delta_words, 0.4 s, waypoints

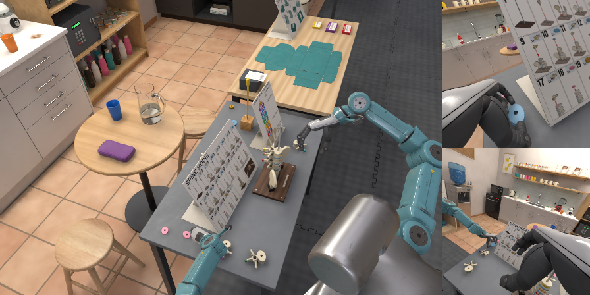R 292 870 838, -21 88 -43, -95 -9 29, 55, tips 15 12 124, 23 81 125, 6 81 125. L -104 1239 711, 21 90 39, 87 0 -49, 25, tips 16 -19 107, 17 -74 107, 6 -44 66. Base. Camera 1988, -3 71 70, 100 4 0

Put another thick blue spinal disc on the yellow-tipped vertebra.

R down 1 near 1 tipaway 0 open 1t499500500i500500500m500499500 L right 30 up 90 near 10 cw 17 close 15t500495499i501505499m500500498 B500500500
